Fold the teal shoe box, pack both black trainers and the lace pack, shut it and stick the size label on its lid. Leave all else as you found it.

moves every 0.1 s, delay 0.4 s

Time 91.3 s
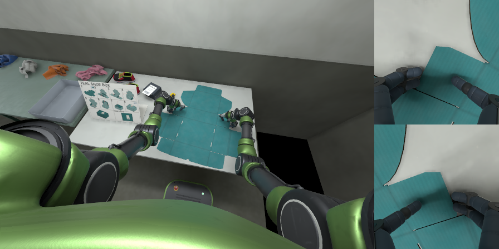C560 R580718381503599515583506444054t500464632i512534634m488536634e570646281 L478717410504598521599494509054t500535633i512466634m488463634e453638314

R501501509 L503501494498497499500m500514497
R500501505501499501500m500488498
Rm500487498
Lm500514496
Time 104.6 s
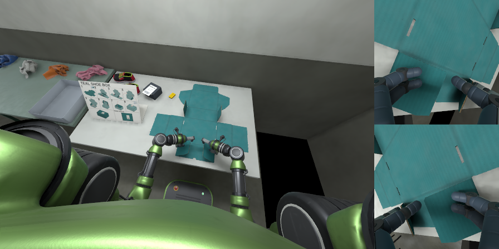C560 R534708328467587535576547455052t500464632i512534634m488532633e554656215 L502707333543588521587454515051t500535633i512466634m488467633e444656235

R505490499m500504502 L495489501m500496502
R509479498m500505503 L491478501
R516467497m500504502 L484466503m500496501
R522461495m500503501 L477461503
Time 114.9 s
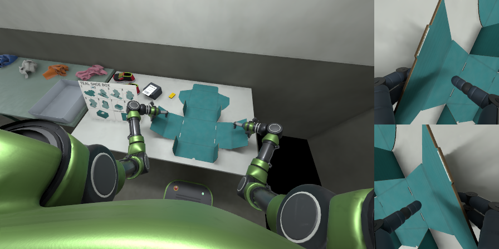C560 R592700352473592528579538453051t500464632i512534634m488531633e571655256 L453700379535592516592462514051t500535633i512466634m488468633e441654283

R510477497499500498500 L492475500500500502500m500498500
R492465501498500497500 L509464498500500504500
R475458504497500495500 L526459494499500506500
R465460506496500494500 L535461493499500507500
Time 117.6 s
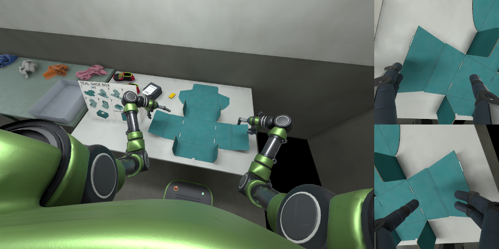C560 R595685351482596523582528451074t500453641i512545641m488545642e573655259 L451684379525596515595473515126t500575645i512426647m488426646e441653286

hold
R498499499 L501499498t500496500i500505500m500505500
R490500500499502499500 L503498491501501501500t500488500i500512500m500512500
R478501500497504498500 L506497480501503503500t500488500i500511500m500512500
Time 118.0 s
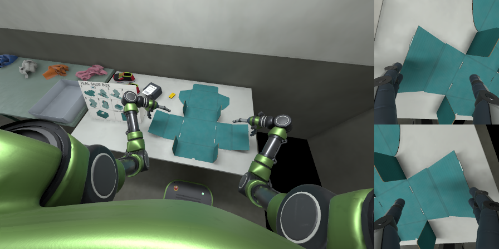C560 R595685351482596523582528451126t500426646i512571647m488572647e573655259 L451684379525596515595473515126t500575645i512426647m488426646e441653286

R459503501494508496500 L512496463502506506500t500489500i500510500m500511500
R442505501492511495500 L517494448502508509500t500489500i500510500m500511500
R430508504491514494500 L521493437503510511500t500489500i500511500m500512500
R424512506491515494500 L523492432503511512500t500489500i500510500m500511500
R423516509491515495500 L528494431503512511500t500489500i500510500m500511500
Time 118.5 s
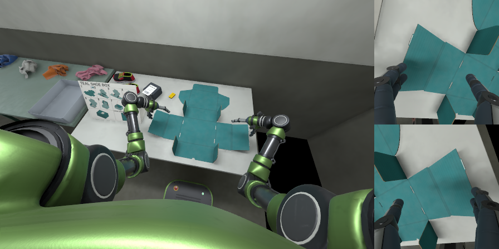C560 R592685351483596522582526449126t500425645i512574647m488574647e571655258 L452684377524596515595474514112t500565646i512436647m488436647e441654284

R423519512492514497500 L532498433503512510500t500489500i500511500m500512500
R424523514493514498500 L538503437503512508500t500489500i500511500m500512500
R426525515494513498500 L541507442503511506500t500489500i500511500m500512500
R429530513495511498500 L538512451502510505500t500488500i500512500m500512500
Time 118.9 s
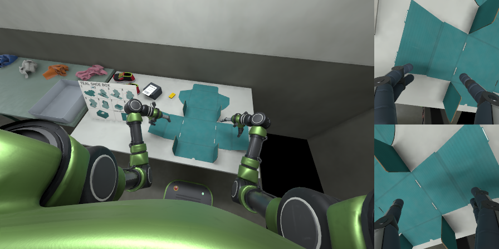C560 R571688353492599513574514435126t500425645i512574647m488574647e563657254 L458682358514598516599485503087t500553646i512448647m488449647e447658268

R435535512496509498500 L531516461502508503500t500488500i500512500m500511500
R447539509 L520522474t500495500i500510500m500505500
R461538507499503500500 L512526486501503500500t500495500m500504500
R477532504 L505529494500501500500t500496499i500502499m500503499
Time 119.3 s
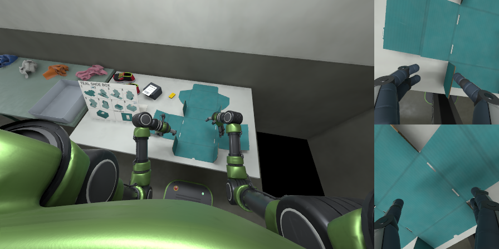C560 R544696357498600504563504422126t500425645i512574647m488574647e557657256 L470682336506598519599497489062t500540646i512460647m488463647e449658246

R488524502 L503528498t500492498i500504499m500506499
R496518500 L502523498t500499500i500501500m500501500
R499514499 L501516498
R500510499 L500508499
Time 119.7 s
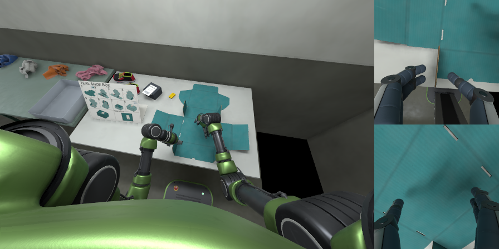C560 R525708361501600500556500417126t500425645i512574647m488574647e552655262 L479689326504598520598500481042t500530646i512472647m488471647e445656235

R501508498i500499500m500499500 L500503499
R501508498m500498500
hold
Ri500497501m500497501
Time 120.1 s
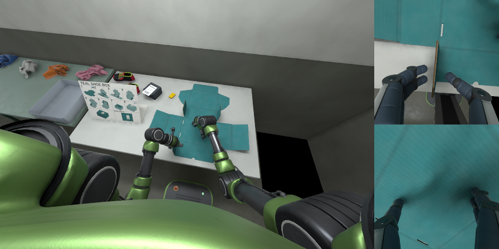C560 R522716362500600500556500417126t500425645i512575647m488575647e551655263 L480698325504598520598500481035t500526645i512473647m488475646e445656233

Rm500496501
Ri500496502m500496502
Rm500495502
Ri500495502
Rm500494502 L500500501
Ri500494502m500494503
hold
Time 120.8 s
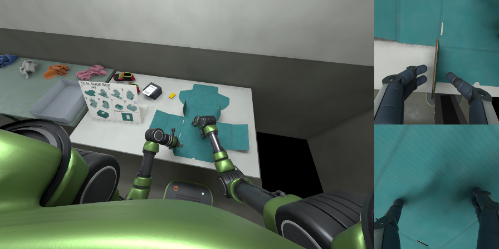C559 R522716363500600500556500417126t500425645i512576646m488576645e551655264 L480699326504598520598500481037t500527646i512473647m488474647e445656234

Rm500494503
Rt500501501
Ri500494503m500493503
hold
Lt500494500i500506500m500505500
Ri500493502
Ri500493502m500492502 Li500506500m500505500
Lt500494500i500506500m500505500
Rm500492503 Lt500494500i500506500m500505500
Ri500493503 Lt500494500i500506500m500505500
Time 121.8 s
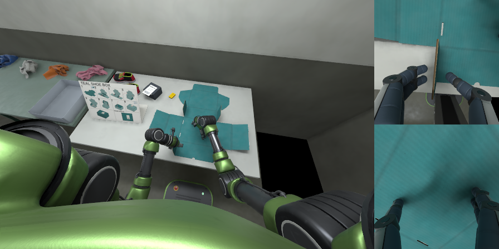C559 R522716363500600500556500417126t500425646i512575646m488575646e551655265 L480699326504598520598500481032t500525646i512475647m488476647e445656234

Lt500494500i500506500m500505500
Rt500502500m500492503 Lt500494500i500506500m500505500
Lt500494500i500506500m500505500
Lt500494500i500506500m500505500
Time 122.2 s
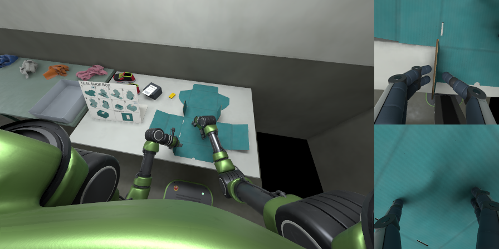C559 R522716363500600500556500417126t500424646i512575646m488575646e551655265 L480699326504598520598500481019t500518646i512482647m488481647e445656234

Rm500491503 Lt500494500i500506500m500505500
Rt500502501i500492503 Lt500495500i500506500m500505500
L501499502t500499500i500501499m500505500
L502497504499500500500t500500499m500506500
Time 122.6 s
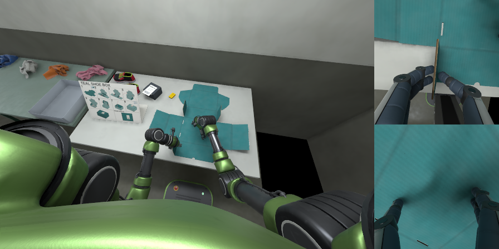C559 R522716363500600500556500417126t500424645i512575646m488575646e551654265 L480699326504598520598500481006t500511646i512489647m488487647e445656234

L503495509498500500500t500493497i500507497m500503498
Rt500503502m500491503 L505491515497500501500t500487494i500511496m500506496
Ri500492503 L506489521496500501500t500484492i500512495m500508495
L506489525495500501500t500485493i500512495
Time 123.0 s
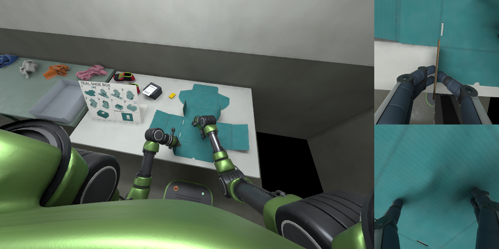C559 R522716363501600500556500417126t500424645i512574646m488575646e551654265 L480699326504598520598500481000t500509647i512491648m488491647e445656234

L506490528495500501500
L506492530495500501500i500513495
Rt500504501m500492503 L506493530495500501500t500487494
L507497531495500501500
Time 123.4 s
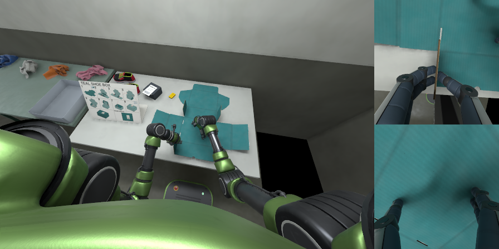C559 R522716363500600500556500417126t500424645i512574647m488574646e551654265 L481696331503599516598500481000t500507645i512492647m488492646e446657241

Rt500505502i500493502 L506500531495500501500
L506503530495500501500
Rm500493503 L506507529495500501500
Ri500494502 L506510528496500501500
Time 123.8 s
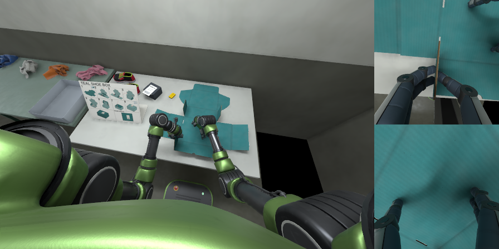C559 R522716363501600500555500417126t500424645i512573647m488573647e551654265 L483693340502600509598500481000t500506645i512492648m488492646e448659254

Rt500505502 L506512527496500501500
Rt500506502 L505514525496500501500i500514493
L504514521496500500500
L503512516497500500500
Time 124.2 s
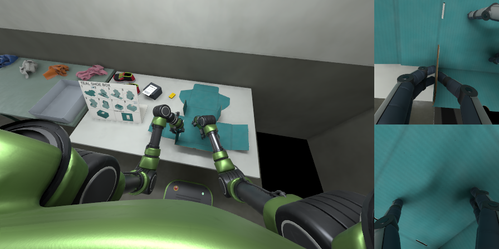C559 R522716363501600500555500417126t500424645i512573647m488573647e551654265 L485694349500600503598500481000t500506645i512491648m488492646e451658268

L502508510
L501505505
hold
hold
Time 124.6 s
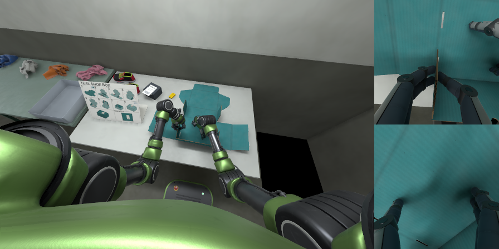C560 R521716363500600500555500417126t500425645i512574646m488574647e551654265 L486698357499600497598500481000t500506645i512491648m488492646e453656278

hold
Ri500494503 L500500500500500500500
Rt500506503
Rm500493502 Li500515492
hold
Ri500494502 Lt500489495i500514493m500508497
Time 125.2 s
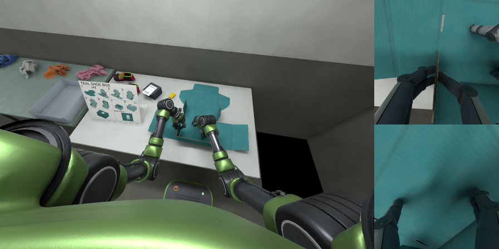C560 R521716363500600500555500417126t500425645i512574646m488574647e551654265 L487699359499600496598500481000t500506645i512491648m488492646e454655281

Rm500493502 Lt500495498i500506498m500503499
L501502501t500501500i500499500m500499500
L501502501501500500500t500502500i500498500m500498500
Rt500506502 Lt500503500i500497500m500497500
L500501500501500500500t500504500i500496500m500496500
Ri500494502m500493503 Lt500510500i500491499m500491500
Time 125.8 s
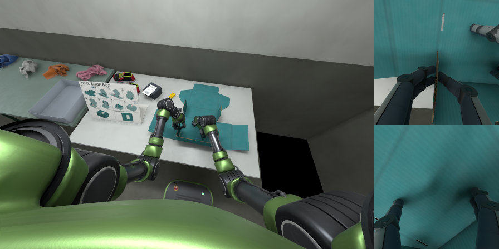C560 R522716363500600500556500417126t500425646i512574647m488574646e551654265 L487699359499600495598500481000t500507645i512491648m488491646e454655281

Lt500516500i500485499m500484501
Lt500514500i500488499m500488501
Lm500493500
Lm500498500
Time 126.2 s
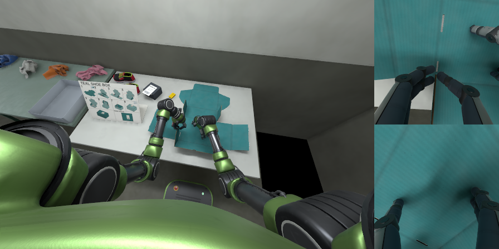C560 R521716363500600500555500417126t500425646i512574647m488574646e551654264 L487700359499600496598500481005t500510645i512488648m488488646e454655281

hold
hold
Rm500492503 L500501500
L501501501
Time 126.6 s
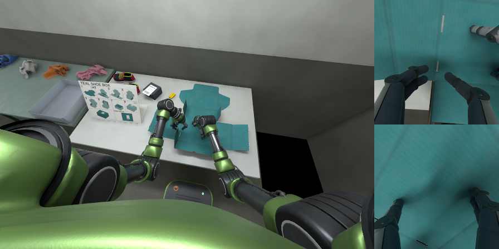C560 R521716363500600500556500417126t500425646i512574647m488574646e551654264 L487700359499600496598500481033t500525646i512475647m488475647e454656280

Ri500493502 L502501507501500500500
L503500515502500500500
L505500527504500499500
L507499538505500499500
L509499546506500499500
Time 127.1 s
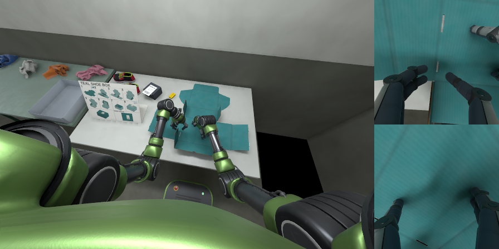C560 R521716363500600500556500417126t500425645i512574647m488574647e551654264 L487700359499600496598500481034t500526646i512474647m488475647e454656280

L510498550505500499500
L510498552504500499500
Ri500494503 L510497552503500499500
L510497552503500500500
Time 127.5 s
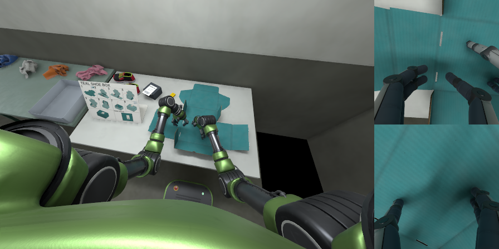C560 R521716363500600500556500417126t500425645i512574646m488574647e551654264 L488700369500600501598500481034t500526646i512474647m488475647e455654286

L511497552503500500500
L511498551
Rt500505502 L510498549503500499500
L508498541
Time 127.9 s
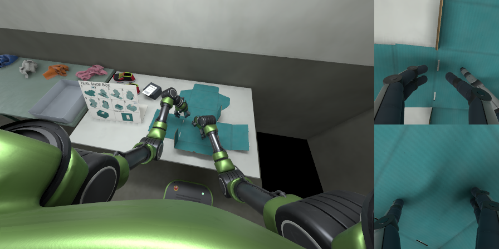C560 R521716363500600500555500417126t500425645i512574646m488574647e551654264 L492700387501600505598500481034t500526646i512474647m488475647e457647301

L506498530
L504498517
hold
hold
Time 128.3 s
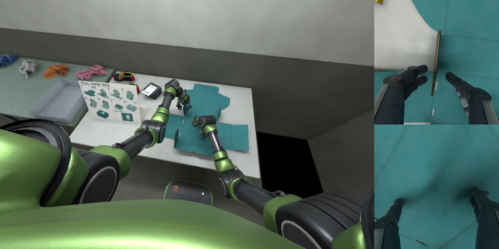C560 R521716362500600500555500417126t500425645i512574647m488574647e551654264 L495699405501600507598500481034t500526646i512474647m488475647e461635318

hold
Ri500493502
hold
hold
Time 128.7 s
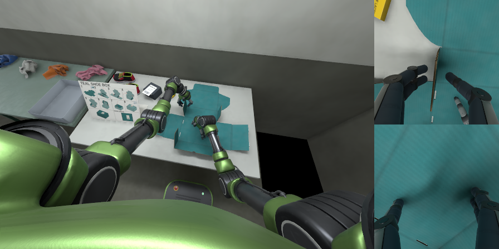C560 R521716362500600500556500417126t500425645i512574647m488574647e551654264 L496699411502600508598500481034t500526646i512474647m488475647e462626326

L500500499
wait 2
Lt500495500i500506500m500505500
hold
Lt500495500i500506500m500505500
Lt500495500i500506500m500505500
Lt500495500i500506500m500505500
Lt500495500i500506500m500505500
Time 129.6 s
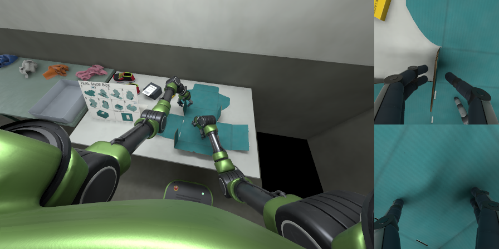C560 R521716362500600500556500417126t500425645i512574646m488574647e551654264 L496699411502600508598500481030t500524646i512477647m488477647e462626326

Lt500495500i500506500m500505500
Lt500495500i500506500m500505500
Lt500495500i500506500m500505500
Lt500495500i500506499m500505500
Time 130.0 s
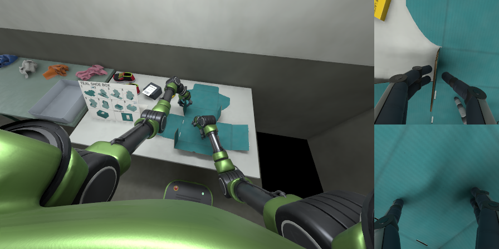C560 R521716362500600500556500417126t500425645i512574646m488574647e551654264 L496699411502600508598500481018t500518646i512484647m488483647e462626326

Lt500495500i500507499m500505500
Lt500495500m500505500
L501499498t500499500i500501500m500505500
L501497496501500500500t500496498i500504498m500502499
